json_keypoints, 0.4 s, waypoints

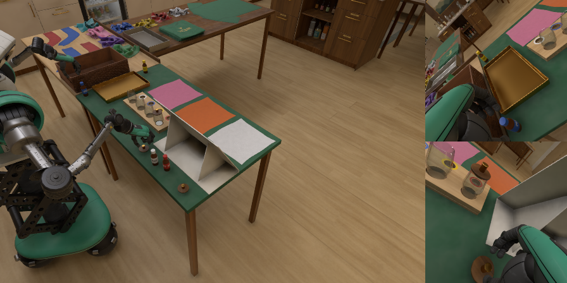R 463 -347 867, -1 -1 -100, 99 -16 0, 36, tips 15 21 124, 23 72 126, 6 72 125, -10 40 66, -22 40 59. L 404 271 992, 0 1 -100, -100 0 0, 41, tips 15 -19 124, 21 -75 125, 4 -75 125, -12 -76 122, -27 -78 110. Base. Camera 67 -1270 1792, 49 53 -69, 75 -67 2
{"right": {"points": [463.2, -346.3, 987.4, 435.1, -342.7, 867.5, 490.0, -351.9, 867.3], "thumb": [15.1, 21.2, 124.5], "index": [23.4, 71.7, 125.6], "middle": [6.2, 72.0, 124.9], "ring": [-9.7, 40.2, 65.9], "little": [-21.5, 39.6, 59.2]}, "left": {"points": [403.5, 269.5, 1112.3, 372.9, 270.9, 992.3, 434.3, 270.9, 992.3], "thumb": [14.8, -18.7, 124.5], "index": [20.9, -74.9, 125.4], "middle": [4.2, -75.3, 125.1], "ring": [-12.3, -75.8, 121.7], "little": [-27.4, -77.7, 109.5]}, "base": [0.0, 0.0, 0.000]}

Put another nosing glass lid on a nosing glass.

{"right": {"points": [463.3, -346.2, 968.6, 435.2, -342.6, 848.6, 490.5, -351.9, 848.5], "thumb": [15.2, 21.3, 124.5], "index": [23.4, 71.9, 125.6], "ring": [-9.8, 40.2, 65.2], "little": [-21.5, 39.6, 59.1]}, "left": {"points": [403.3, 269.4, 1112.4, 372.6, 270.7, 992.4, 434.3, 270.8, 992.4], "thumb": [15.5, -18.1, 124.2], "index": [20.9, -74.2, 125.5], "middle": [4.1, -75.2, 125.1], "ring": [-12.4, -76.0, 121.6], "little": [-27.4, -77.6, 109.5]}, "base": [0.0, 0.1, 0.000]}
